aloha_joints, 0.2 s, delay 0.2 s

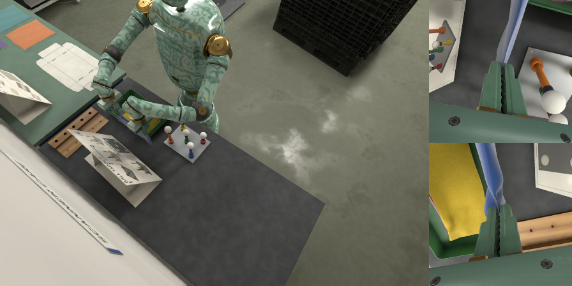R joints 70 6 -54 72 109 -142 14, 539 -54 200, 0 0 -100, 100 4 0, 2. L joints 69 22 -55 84 115 -140 15, 533 148 201, 1 1 -100, -100 -4 -1, 2. Torso joints 367. Base. Camera 817 765 1227, -39 -27 -88, -62 79 4
[1.205, 0.390, -0.961, 1.466, 1.999, -2.444, 0.261, 0.02, 1.222, 0.111, -0.937, 1.258, 1.898, -2.477, 0.238, 0.02, 0.367, 0.000, 0.000, 0.000]

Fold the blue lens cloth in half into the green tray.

[1.204, 0.392, -0.960, 1.467, 1.999, -2.443, 0.261, 0.01, 1.222, 0.110, -0.937, 1.258, 1.897, -2.477, 0.239, 0.01, 0.367, 0.000, -0.055, 0.000]
